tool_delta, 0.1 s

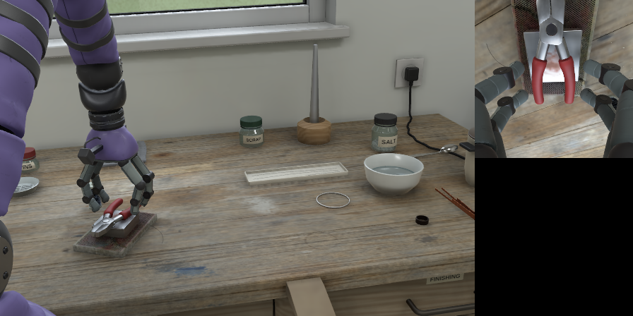R -237 416 829, 0 100 0, -97 0 25, 63, tips 18 -39 147, 18 40 147, -18 39 146, -18 -40 147. Camera 474, -2 38 93, 100 4 0

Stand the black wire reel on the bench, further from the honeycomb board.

R495510475500500502497t500503500i500497500m500497500r500503500
